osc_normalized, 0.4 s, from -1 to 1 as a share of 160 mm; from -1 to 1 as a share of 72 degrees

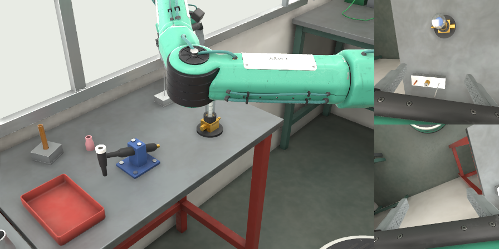R 578 2 311, 0 0 -100, 0 100 0, 110. L 600 415 211, -4 -18 -98, -3 98 -18, 110. Camera -323 984 698, 71 -44 -55, -54 -84 -2

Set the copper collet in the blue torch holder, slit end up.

[0.000, 0.000, 0.000, 0.000, 0.000, 0.000, -1.00, 0.161, -0.144, 0.121, 0.095, -0.020, -0.013, -1.00]
